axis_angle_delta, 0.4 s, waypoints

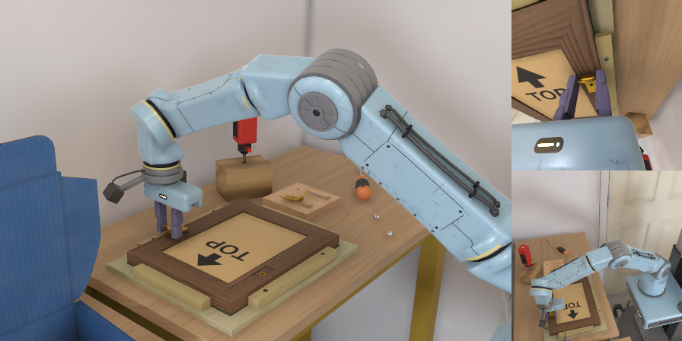R 661 151 41, 0 0 -100, 100 0 0, 26. Camera -101 826 543, 59 -72 -37, -77 -64 2

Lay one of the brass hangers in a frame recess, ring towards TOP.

position: -0.2 0.0 -0.8; gripper: 2.1
